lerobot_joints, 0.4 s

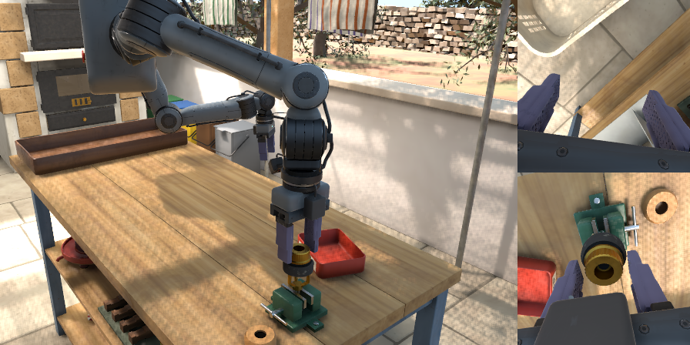R joints 21 103 -49 73 -66 19 140, 251 -758 938, 0 0 -100, -94 -34 0, 53. L joints 14 -2 -5 88 18 -98 132, 525 210 778, 7 -6 -100, -58 -82 1, 94. Torso joints 419. Camera -48 -1444 1370, 29 89 -36, 95 -31 1
{"right_j1.pos": 21.0, "right_j2.pos": 102.9, "right_j3.pos": -49.4, "right_j4.pos": 73.4, "right_j5.pos": -66.5, "right_j6.pos": 19.1, "right_j7.pos": 140.0, "right_grip.pos": 56, "left_j1.pos": 14.5, "left_j2.pos": -1.8, "left_j3.pos": -5.3, "left_j4.pos": 87.6, "left_j5.pos": 18.3, "left_j6.pos": -98.4, "left_j7.pos": 132.5, "left_grip.pos": 100, "t1.pos": 419.0}

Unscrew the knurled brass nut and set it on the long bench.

{"right_j1.pos": 23.9, "right_j2.pos": 102.2, "right_j3.pos": -50.8, "right_j4.pos": 72.8, "right_j5.pos": -67.9, "right_j6.pos": 18.2, "right_j7.pos": 155.6, "right_grip.pos": 14, "left_j1.pos": 14.5, "left_j2.pos": -1.8, "left_j3.pos": -5.4, "left_j4.pos": 87.6, "left_j5.pos": 18.3, "left_j6.pos": -98.4, "left_j7.pos": 132.5, "left_grip.pos": 100, "t1.pos": 419.0}
